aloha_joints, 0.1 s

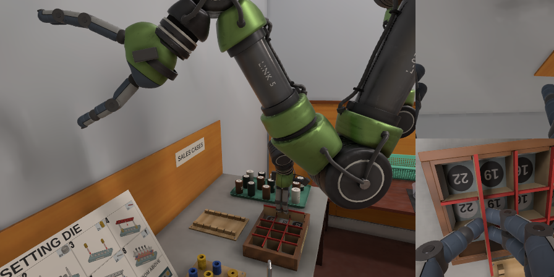R joints -23 -8 89 -30 -97 -64, 369 -140 78, 0 11 -99, 5 99 11, 0, tips 0 -7 145, 12 7 146, -12 8 146. L joints 27 14 137 0 -108 0, 558 469 601, 88 46 -13, -11 -6 -99, 126, tips 0 75 145, 12 -74 147, -12 -74 147. Torso joints 813. Base. Camera 201 748 604, 44 -86 -28, -90 -44 -6
[0.475, 0.238, 2.396, -0.006, -1.889, 0.005, 1.00, 0.000, 0.075, 0.145, 0.012, -0.074, 0.147, -0.012, -0.074, 0.147, -0.404, -0.140, 1.557, -0.520, -1.687, -1.114, 0.00, 0.000, -0.007, 0.145, 0.012, 0.007, 0.146, -0.012, 0.008, 0.146, 0.813, 0.000, 0.000, 0.000]

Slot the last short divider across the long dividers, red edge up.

[0.474, 0.239, 2.395, -0.007, -1.889, 0.005, 1.00, 0.000, 0.075, 0.145, 0.012, -0.074, 0.147, -0.012, -0.074, 0.147, -0.407, -0.149, 1.560, -0.519, -1.668, -1.099, 0.00, 0.000, 0.007, 0.139, 0.012, -0.008, 0.140, -0.012, -0.003, 0.142, 0.812, 0.000, 0.000, 0.000]
